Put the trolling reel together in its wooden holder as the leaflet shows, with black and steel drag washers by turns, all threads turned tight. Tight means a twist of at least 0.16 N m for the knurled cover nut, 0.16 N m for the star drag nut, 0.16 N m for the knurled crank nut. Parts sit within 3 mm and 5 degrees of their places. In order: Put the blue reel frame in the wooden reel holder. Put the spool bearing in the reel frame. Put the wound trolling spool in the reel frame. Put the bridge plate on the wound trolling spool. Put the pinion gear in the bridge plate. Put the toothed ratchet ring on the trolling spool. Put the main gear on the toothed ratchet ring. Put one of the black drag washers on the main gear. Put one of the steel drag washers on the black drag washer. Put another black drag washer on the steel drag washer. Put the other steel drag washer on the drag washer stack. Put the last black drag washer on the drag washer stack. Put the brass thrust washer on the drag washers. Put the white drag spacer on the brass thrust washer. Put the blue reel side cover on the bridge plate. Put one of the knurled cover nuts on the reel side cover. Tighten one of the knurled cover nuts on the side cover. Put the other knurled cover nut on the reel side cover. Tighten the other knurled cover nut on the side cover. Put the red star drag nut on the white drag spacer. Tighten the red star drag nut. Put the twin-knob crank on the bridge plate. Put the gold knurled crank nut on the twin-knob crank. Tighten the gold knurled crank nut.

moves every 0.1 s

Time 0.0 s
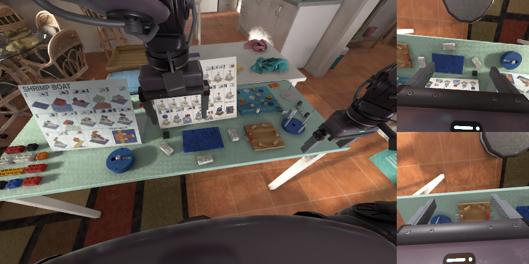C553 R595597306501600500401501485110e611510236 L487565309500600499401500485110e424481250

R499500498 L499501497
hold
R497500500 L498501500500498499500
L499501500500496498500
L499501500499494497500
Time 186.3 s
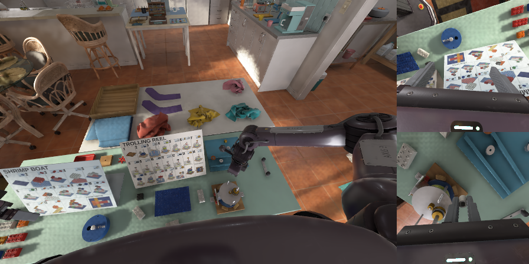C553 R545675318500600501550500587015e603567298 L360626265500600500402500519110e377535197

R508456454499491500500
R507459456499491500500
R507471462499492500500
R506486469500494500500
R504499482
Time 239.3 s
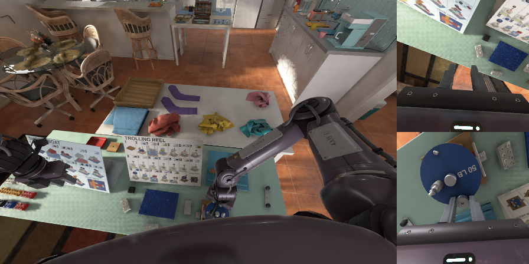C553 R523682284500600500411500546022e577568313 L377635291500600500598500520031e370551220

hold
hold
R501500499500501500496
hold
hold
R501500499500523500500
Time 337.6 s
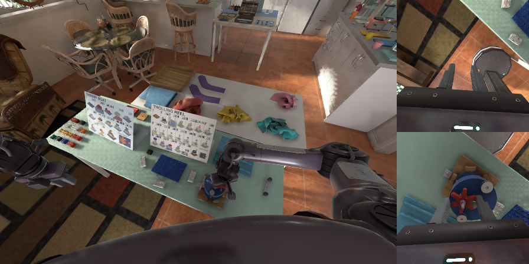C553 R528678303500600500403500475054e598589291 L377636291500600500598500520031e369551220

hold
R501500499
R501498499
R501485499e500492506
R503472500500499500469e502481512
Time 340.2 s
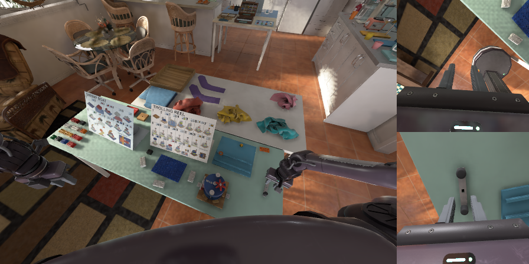C553 R600699311500600500413500550030e622571270 L377636291500600500598500520031e369551220

hold
hold
R499499500
hold
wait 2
R500507498501501500500
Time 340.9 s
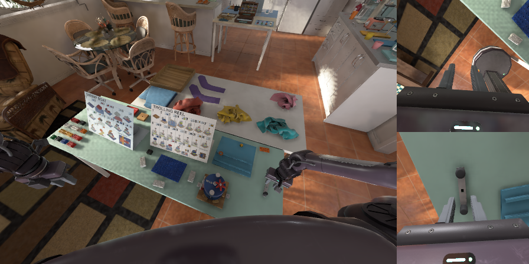C553 R599699311500600500413500550030e622571270 L377636291500600500598500520031e369551220

R500515497
R500520497500501500500
R500521498
R500519499
R500517499
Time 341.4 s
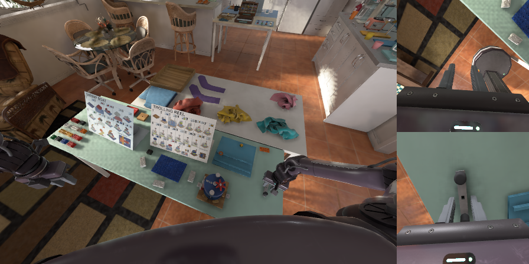C553 R599709310500600500414500551030e619578272 L377636291500600500598500520031e369551220

R500513499
R500508499
R501503499
hold
hold
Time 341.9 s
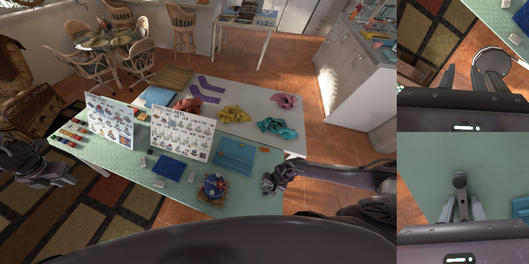C553 R599713311500600500414500551030e617580273 L377636291500600500598500520031e369551220

R500501499500500500481
hold
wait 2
R500502500
hold
hold
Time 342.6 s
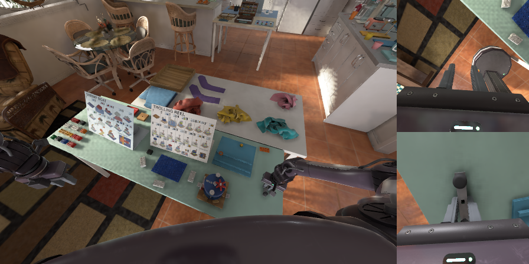C553 R599713311500600500414500551017e617580274 L377636291500600500598500520031e369551220

R500502499500500500493
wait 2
R500495499
R500487499
R501478500
R500472498500497500500
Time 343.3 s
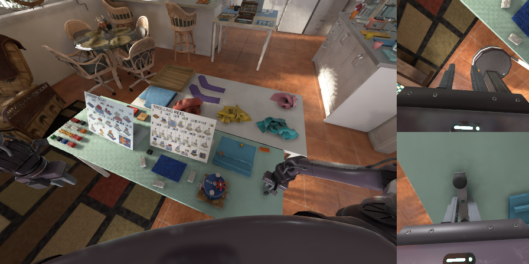C553 R599708310500600500414500551017e619577271 L377636291500600500598500520031e369551220

R493470498500481500500
R485470497500465500500
R478473496500457500500
R473476495500456500500
R470478495500456500500
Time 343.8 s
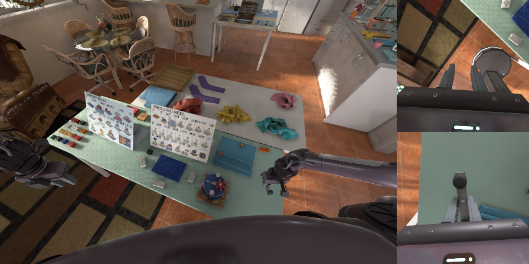C553 R590693309500600501400500492017e623568269 L377636291500600500598500520031e369551220

R468479495500455500500e498496507
R466481495500455499500e497498510
R466481496500456499500
R465482495500456500500
R465482496500456500500
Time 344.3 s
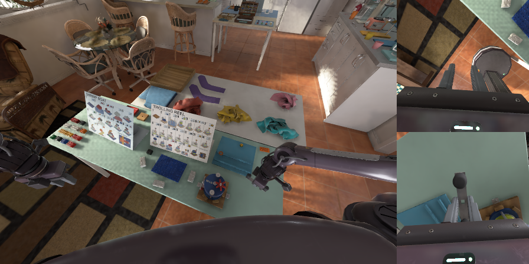C553 R572682307500600501440501420017e622567273 L377635291500600500598500520031e369551220

R465481495500456500500
R465481495500456500500
R465481495500456500500e486505521
R465480494500456499500e483504525
R466479493500456499500
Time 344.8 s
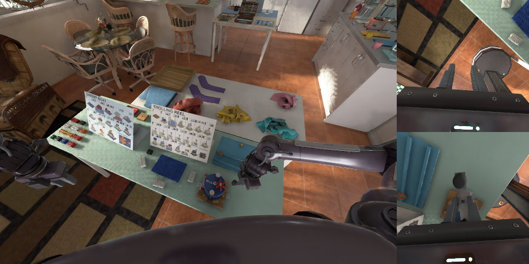C553 R552672304500600501521501402017e616570283 L377636291500600500598500520031e369551220

R466479493500456500500
R466479492500456500500
R467480490500457500500e473497530
R473488491500462499500e475494529
R480498493500469499500e480500520
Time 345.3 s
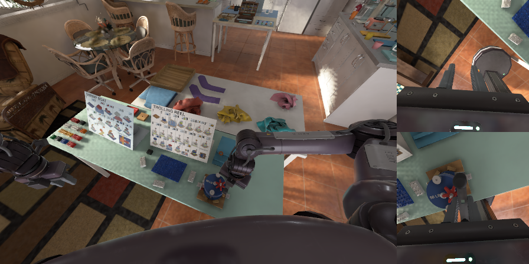C553 R534662300500600501585500448017e604570297 L377636291500600500598500520031e369551220

R490505495499483500500e488503509
R498507497
R502505498500500501500
hold
hold
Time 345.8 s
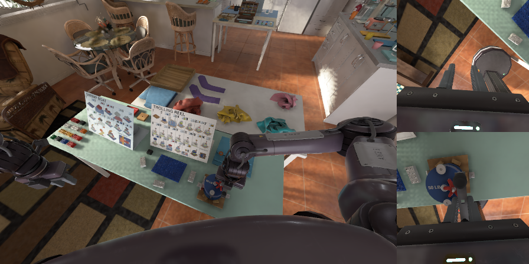C553 R532664299500600500592500462017e601571298 L377636291500600500598500519031e369551220

hold
R494504505
R490510511
R491514510
R494515506
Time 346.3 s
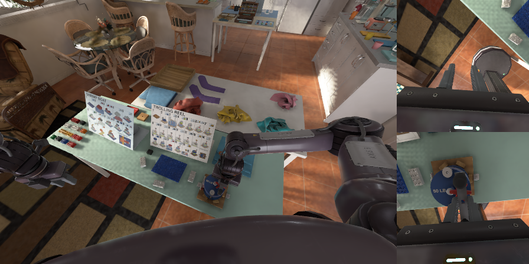C553 R528668302500600500592500461017e598573301 L377636291500600500598500520031e370551220

R498512502
R500509500
R501508499
R501508499
R501506499
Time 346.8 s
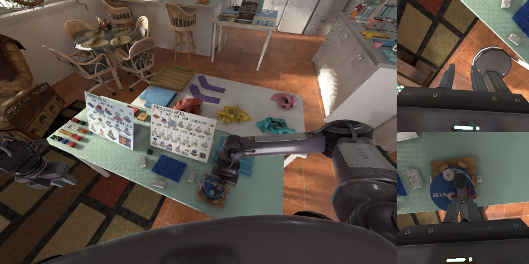C553 R527674303500600500592500461017e596576301 L377636291500600500598500520031e369551220

R501504499
hold
hold
R502501499
R502497499
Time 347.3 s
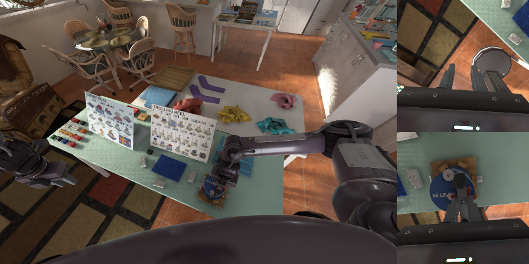C553 R527674303500600500592500461017e596576301 L377636291500600500598500520031e369551220

hold
R502499499
R502501499
R501502499
R501503499
